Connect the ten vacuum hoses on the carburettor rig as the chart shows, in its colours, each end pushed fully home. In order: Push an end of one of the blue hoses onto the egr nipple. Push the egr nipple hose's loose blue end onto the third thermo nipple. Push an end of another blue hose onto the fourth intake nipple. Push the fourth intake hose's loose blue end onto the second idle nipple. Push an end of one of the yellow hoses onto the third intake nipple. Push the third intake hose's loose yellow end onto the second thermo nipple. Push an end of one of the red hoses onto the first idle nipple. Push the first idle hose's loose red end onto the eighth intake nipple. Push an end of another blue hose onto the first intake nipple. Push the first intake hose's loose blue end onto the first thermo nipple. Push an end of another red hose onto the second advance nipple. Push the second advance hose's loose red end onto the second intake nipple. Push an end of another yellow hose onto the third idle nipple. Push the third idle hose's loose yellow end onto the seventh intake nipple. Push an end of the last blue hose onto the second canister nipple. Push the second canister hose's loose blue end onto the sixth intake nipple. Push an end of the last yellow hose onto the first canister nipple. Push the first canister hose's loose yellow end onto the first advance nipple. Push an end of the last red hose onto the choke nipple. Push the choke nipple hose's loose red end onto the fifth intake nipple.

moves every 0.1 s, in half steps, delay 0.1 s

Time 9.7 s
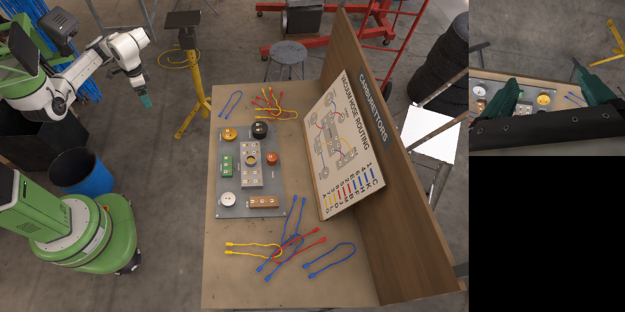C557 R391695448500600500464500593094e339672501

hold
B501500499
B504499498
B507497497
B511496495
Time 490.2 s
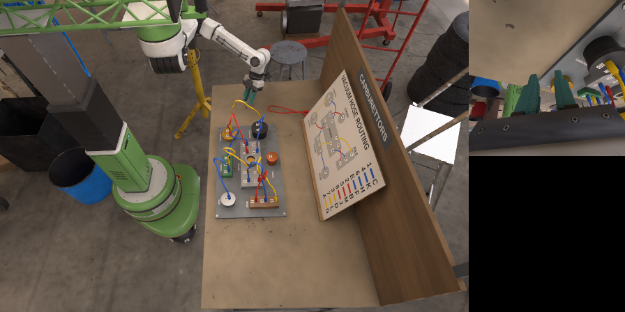C557 R497755495470590469569497427026e440663531

R546506521508532484500
R545508514505532484500
R546510510503532483500
R544510509503534483500
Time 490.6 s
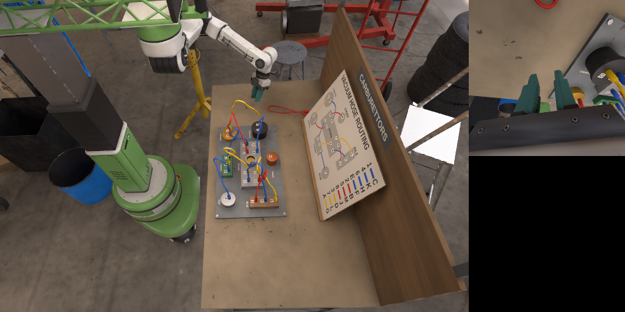C557 R507757499475595480549495413026e447663530

R544510509505534484500
R544510509505532484500
R544510509505532484500
R544508509503534483500
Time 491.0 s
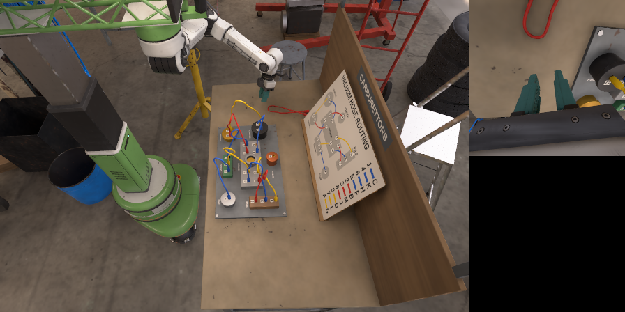C557 R517759501482598488526493404026e453664529

R547508508502534485500
R547508508503532483500
R545510507503532483500
R545510507505534484500
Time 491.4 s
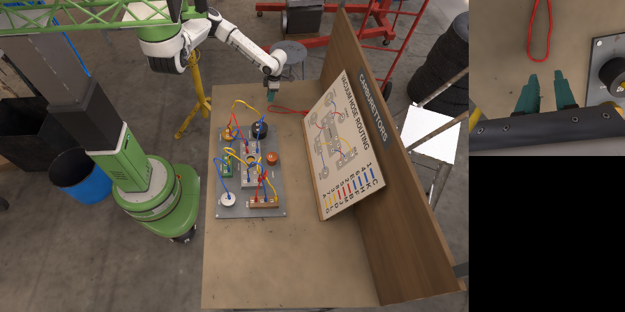C557 R527761503492599494501494400026e457664527

R548512506503534483500
R547514504501532484500
R545516504500530486500
R541516502500528486500
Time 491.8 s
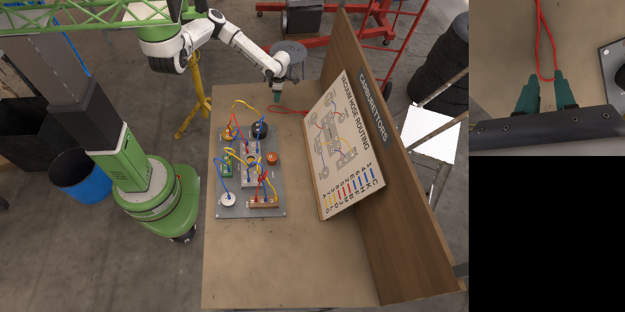C557 R537763504502600496476497403026e461666526

R536514503500524488500
R529512502499520490500
R524510499498514492500
R517508499499510494500
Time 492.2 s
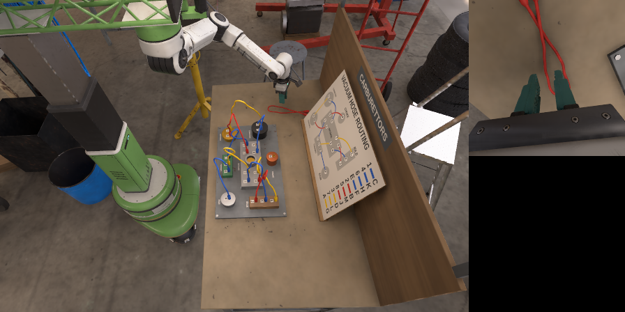C557 R544767505510599495458499409026e464668524

R511506502499506497500
R504502500499504497500
hold
hold
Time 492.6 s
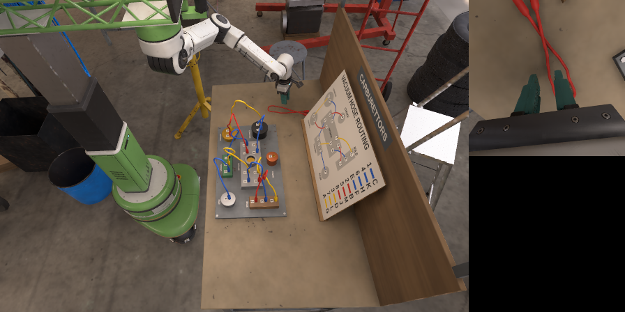C557 R547768505512599493453500411026e465669523

hold
R499524497503500507493
R498548496505502510500
R499556494504502509500
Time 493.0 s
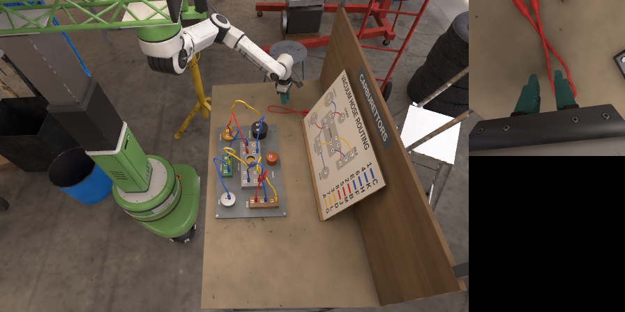C557 R547770505511599494453500412026e466670522

R498548499503502507500
R498538499
R501528498
R500514500
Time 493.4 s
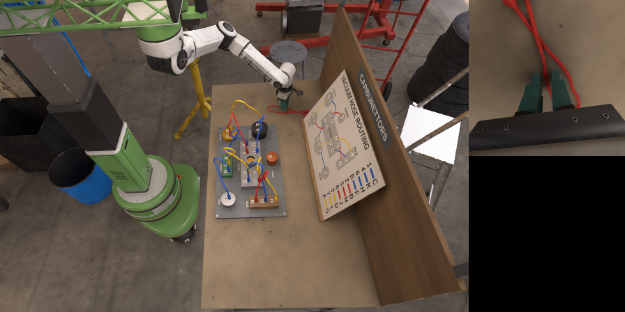C557 R547780504506600496452499412019e472676517

hold
hold
R500500500501500498481
hold
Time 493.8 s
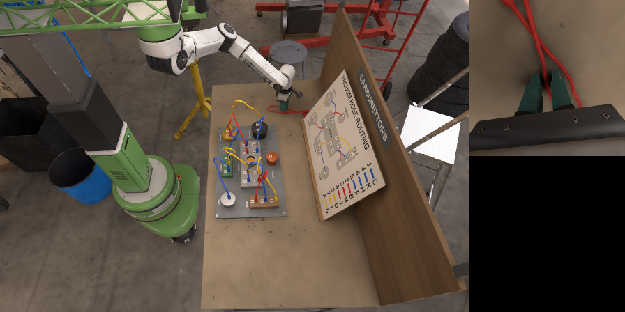C557 R547782504506600496452500412019e472677516

R500500500500500500500
hold
hold
hold
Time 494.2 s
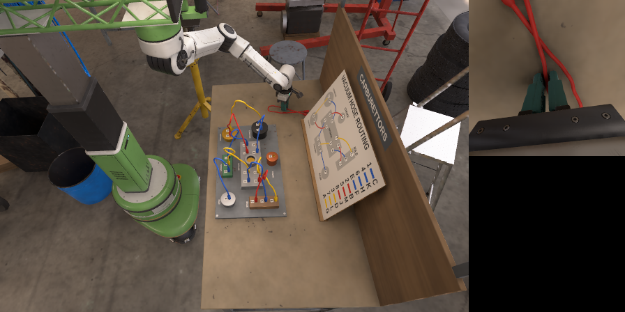C557 R547782504506600497452500412007e472677517

hold
hold
R500488500498500496500
R500470500492498486500
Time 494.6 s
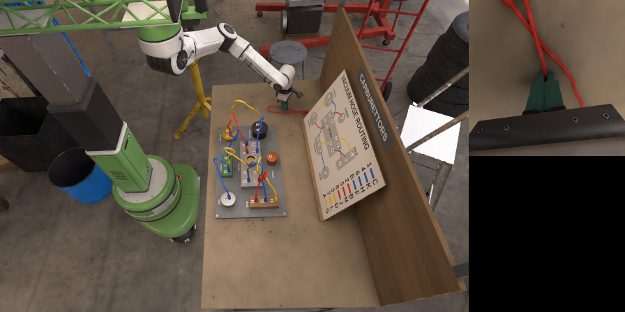C557 R547782504506600496452500412005e472677517

R498456503489498479500
R496452502487498475500e433496531
R498452503487496475500e429500527
R497452505487494475500
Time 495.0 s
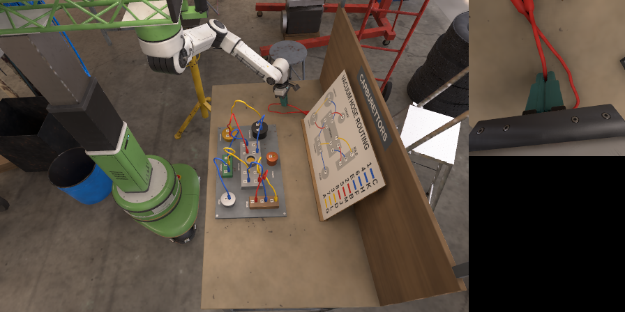C557 R547773504521597489453500412005e462675522

R495456508489490479500
R490462513492484483500
R488468516493480484500
R486476519496476488500
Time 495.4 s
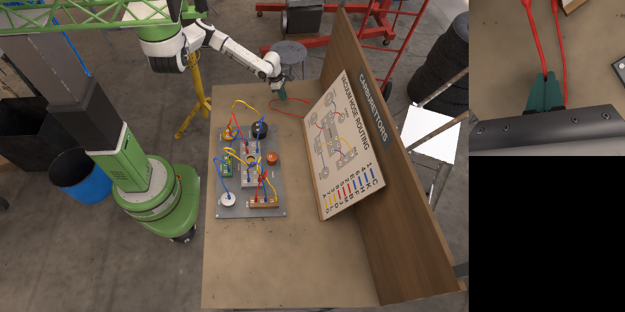C557 R545765507536592485462500408005e448675526

R486488522497472493500
R482502524499470502500
R480514525499472509500
R481524523501474513500
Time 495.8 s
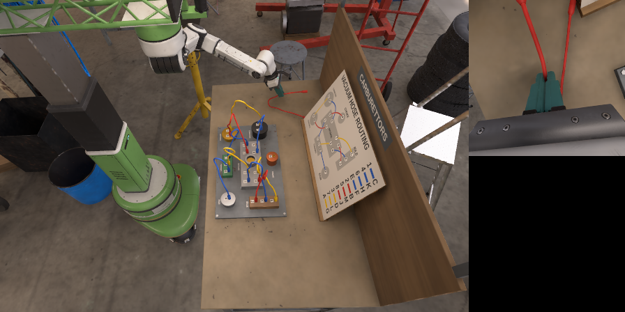C557 R542763511541591491481499402005e438679526

R480534521501474517500
R479542515501476522500
R482544514502480523500
R484548511501486524500
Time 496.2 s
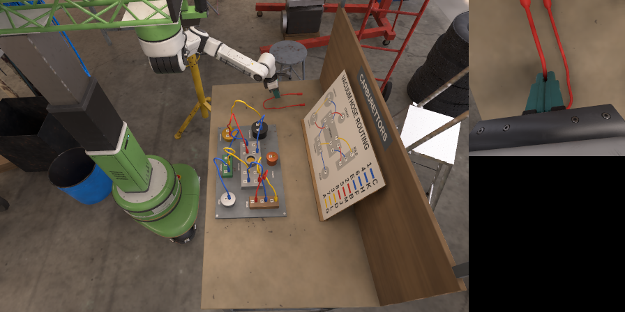C557 R538771516529596498499499400005e440683524

R483544508501490522500
R487538506500492519500
R490528505500492514500
R493520503500494512500
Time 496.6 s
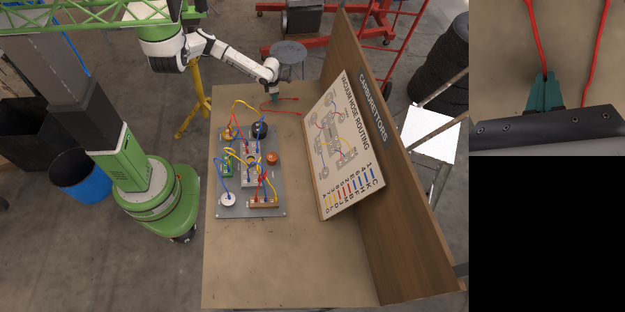C557 R535780517515599500507499400005e448684522

R496512502500496507500
hold
hold
hold
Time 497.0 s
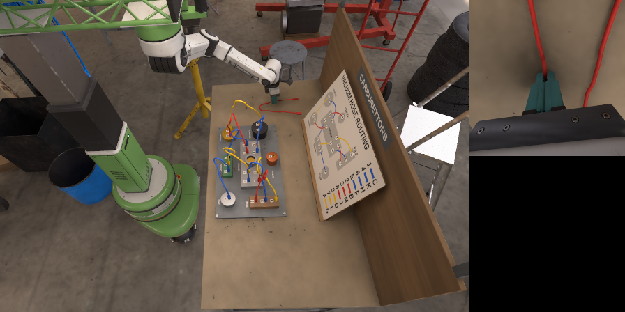C557 R534782518510599501510500400005e451685521

R500500500500500500517
hold
hold
hold
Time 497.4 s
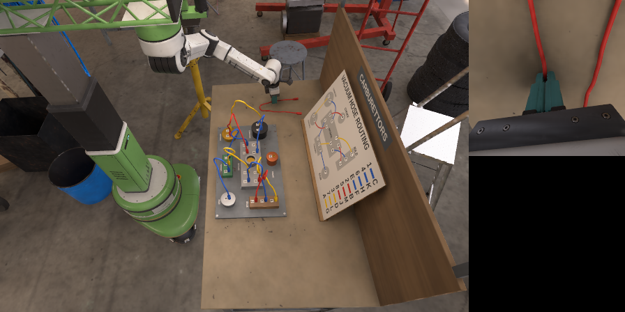C557 R534782518510599501510500400014e451685521

hold
hold
R500498500500500500504
R501488498
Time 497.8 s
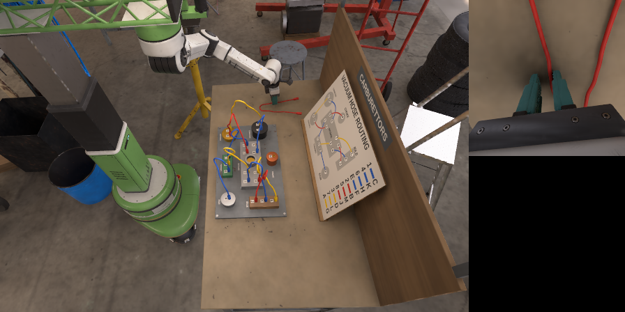C557 R534782518510599501510500400025e451685521

R507472497499502497500
R512466491500502493500
R517468487499504490500
R526470481500506486500
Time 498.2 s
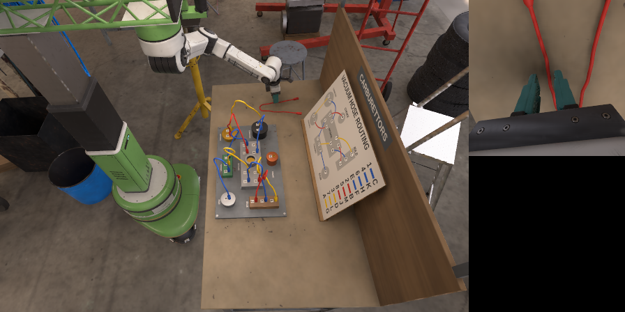C557 R536777517513599501508499400026e450683522

R531468477500508481500
R536472468499510478500
R543478465500510474500
R549484460499512471500
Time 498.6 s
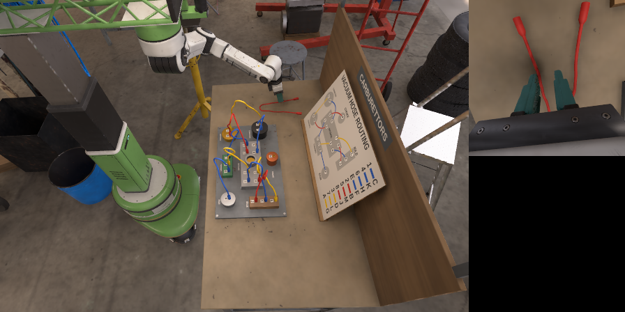C557 R543771511527596499502498400026e448683523

R552486455500512469500
R549490455500512469500
R544492459499512471500
R537494467499510476500
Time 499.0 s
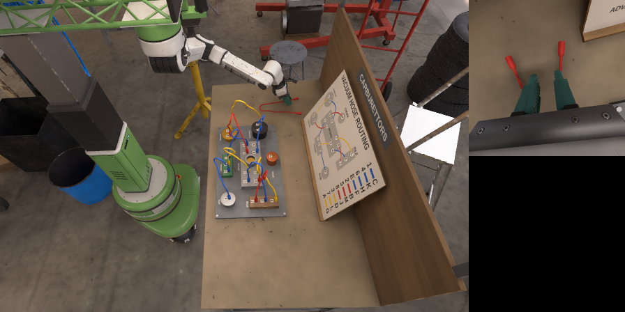C557 R553768502547588496493499400026e446690520

R531496472498508480500
R525498478501506484500
R517498485500504488500
R511500490500502493500
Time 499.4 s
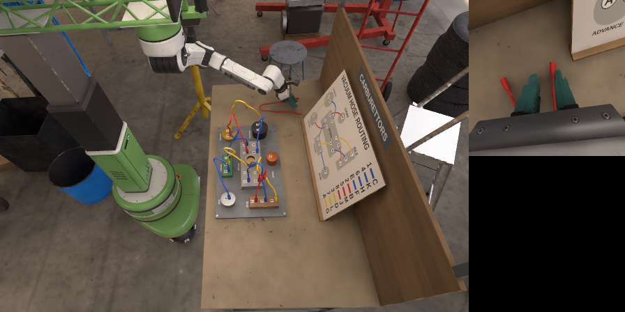C557 R559768496558581492487500401026e445696516

hold
R501500498
hold
hold
R511520493500510500504
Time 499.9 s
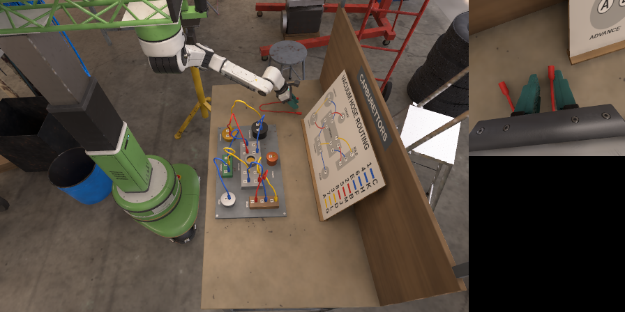C557 R560768496560580492487500401026e445697515

R522542488500518500500
R524550489500518500500
R517544492500512500500
R512536496e527502491
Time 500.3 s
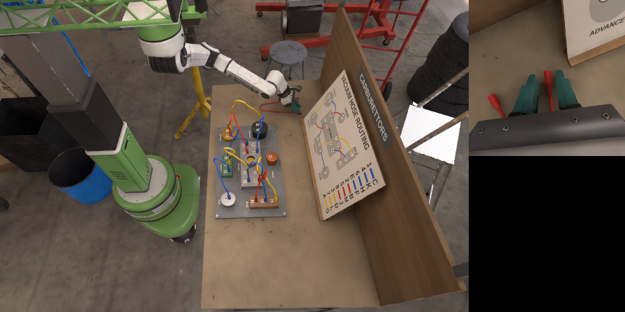C557 R564776494558580486476500403030e451696514

R508528495
R504514498
R500504500
hold
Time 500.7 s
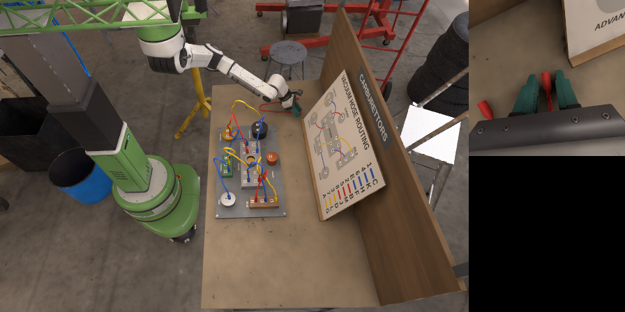C557 R566781493558580485475500403030e455697512

R500502500500500500470
hold
hold
hold
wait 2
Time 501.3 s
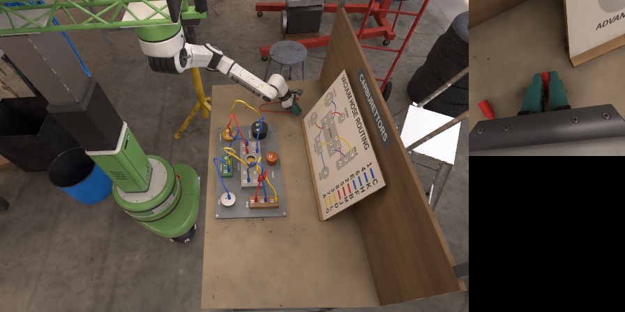C557 R566781493558580485475500403013e455697512

hold
R501502498e497510493
Re492520486
R501500498e487526483
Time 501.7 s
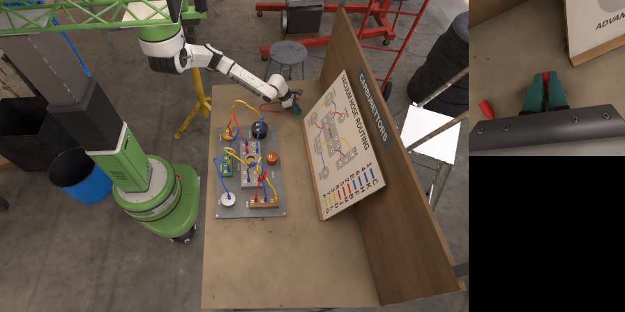C557 R566781493558580485475500403011e455698512

R497480501e486510496
R493456503501500503500e484488514
R491436506
R491434504501502503500
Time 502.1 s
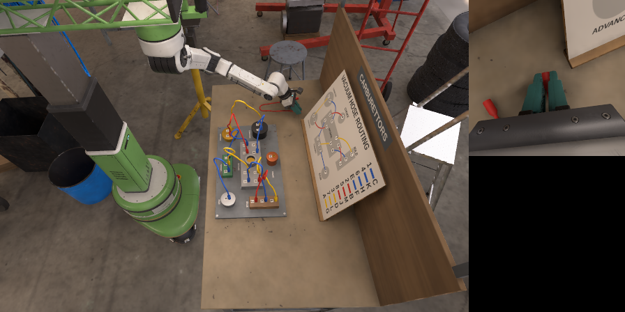C557 R565776493558580485475500403011e452699511

R488426504502506504500
R487416506501508506500
R485408505500510507500
R485404502502512508500
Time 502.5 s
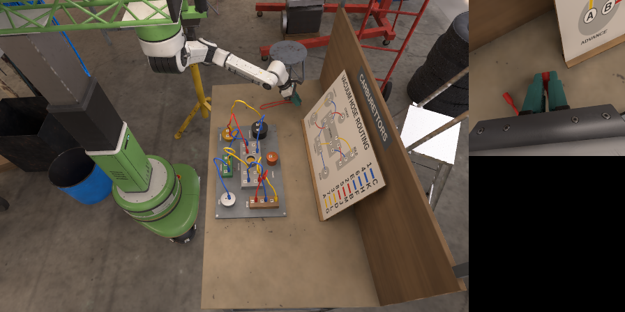C557 R563761495555582484472501404012e449691518

R482402503504514509500e504410543
R480402502504516509500
R481404500505520510500
R482406496506524513500
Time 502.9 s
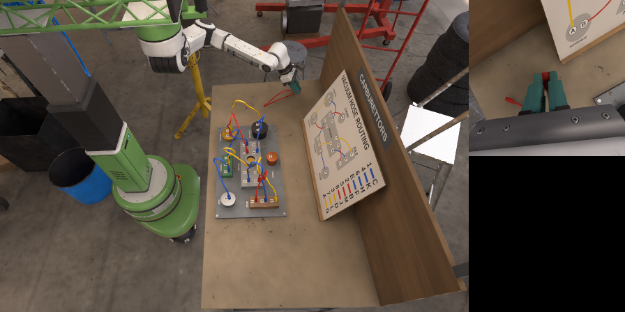C557 R559740495549585481463501407012e449673527

R482410491506526513500
R483416489507528511500e512446507
R484422488510530511500e512480500
R485426483511530512500e519498496
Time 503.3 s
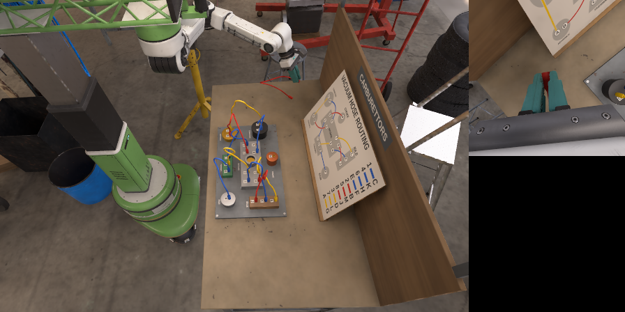C557 R555721494537590478446502416012e451656531

R487432480511530512500e525498494
R487436480511530512500e531500491
R487438480513532513500e534492491
R486440477513532513500e541490488
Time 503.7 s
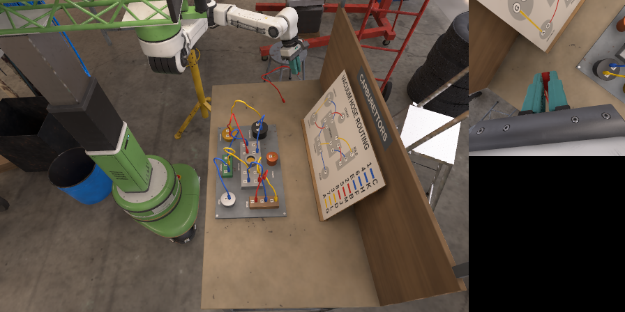C557 R552707490525594479429503430012e456656530

R487444480511530512500e539496487
R489450484510526511500e533498488
R492458486506520509500e531498489
R493466489507518507500e524492491
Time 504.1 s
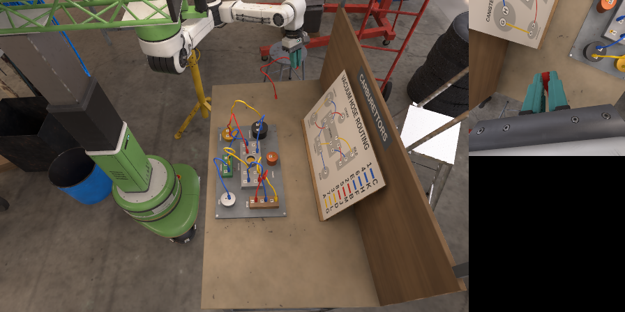C557 R549694485512598483414501449012e465654527

R494474491506514506500e519496493
R495480492505510503500e513500494
R498490496e510504495
R500496500502502501500
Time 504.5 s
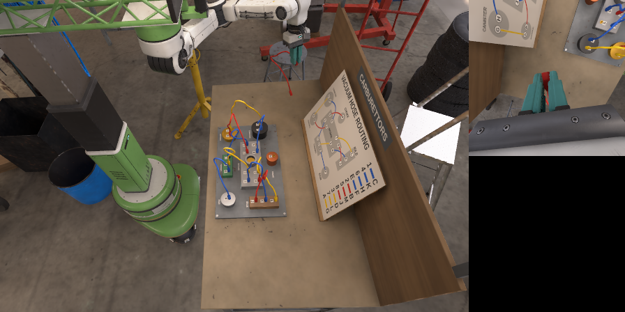C557 R548689484507599486410500457012e468654525

R500500500
hold
hold
hold
